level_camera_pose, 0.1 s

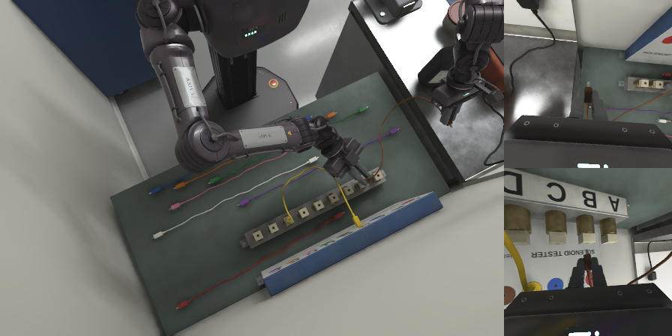R 321 1018 192, 72 42 -55, 61 0 79, 12. L 523 918 340, 19 91 -38, -90 0 -45, 12. Base. Camera 1143, 0 98 22, 100 0 0
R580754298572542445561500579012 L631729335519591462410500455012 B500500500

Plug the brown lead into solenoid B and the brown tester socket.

R580756298572542445561500579000 L631729335519591462410500455000
